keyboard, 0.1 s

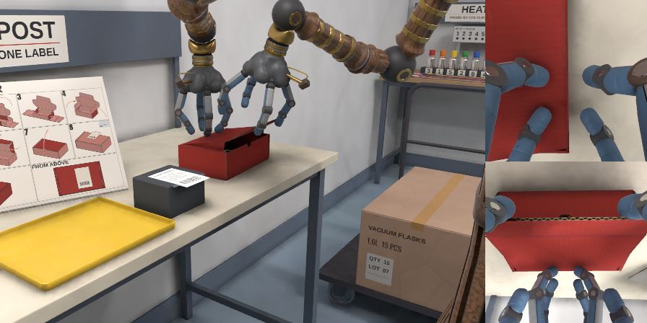R 26 256 1290, -31 93 18, -93 -25 -26, 144, tips 0 -82 179, 83 0 179, 0 82 179, -83 0 179. L -110 313 1373, 1 100 0, -97 1 -24, 56, tips 0 38 179, 38 -1 179, 1 -38 179, -38 0 179. Base. Camera 1264, 0 29 96, 100 0 0

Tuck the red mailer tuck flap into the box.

R> a2 r1 x1 L> z9
